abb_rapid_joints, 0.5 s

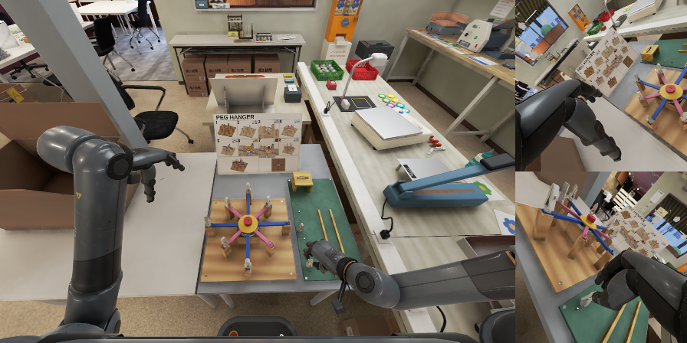R joints 51 78 -124 120 -57 -39 130, 332 -183 81, 15 8 -99, 85 50 17, 14, tips 17 31 124, 25 62 125, 6 62 124, -13 40 67. L joints 6 19 4 140 30 -107 2, 459 253 342, -1 1 -100, -94 34 1, 96, tips 17 13 122, 29 -106 123, 6 -107 125, -18 -107 121. Torso joints 747. Base. Head 0 49. Camera 129 0 756, 66 0 -75, 0 -100 0
T_ROB_R: MoveAbsJ [51.3,78.5,-124.0,119.7,-57.0,-39.3,129.6], vmax, fine, tool0;
T_ROB_R: g_MoveTo 14.0;
T_ROB_R: Set_thumb [16.5,31.4,123.7];
T_ROB_R: Set_index [24.9,62.1,124.6];
T_ROB_R: Set_middle [5.6,61.7,124.4];
T_ROB_R: Set_ring [-13.1,40.2,66.8];
T_ROB_L: MoveAbsJ [6.1,19.5,3.5,140.1,30.5,-106.6,2.1], vmax, fine, tool0;
T_ROB_L: g_MoveTo 96.0;
T_ROB_L: Set_thumb [16.9,12.6,122.0];
T_ROB_L: Set_index [29.1,-106.0,123.5];
T_ROB_L: Set_middle [5.6,-106.9,124.6];
T_ROB_L: Set_ring [-18.0,-107.0,121.0];
Set_torso [746.8];
Set_base [0.0,0.0,0.0];
Set_head [-0.1,48.6];

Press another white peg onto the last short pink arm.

T_ROB_R: MoveAbsJ [49.3,76.1,-122.9,116.6,-58.1,-39.9,131.9], vmax, fine, tool0;
T_ROB_R: g_MoveTo 14.1;
T_ROB_R: Set_thumb [16.9,31.6,123.5];
T_ROB_R: Set_index [24.6,62.0,124.4];
T_ROB_R: Set_middle [5.6,61.9,124.5];
T_ROB_R: Set_ring [-13.1,40.2,66.9];
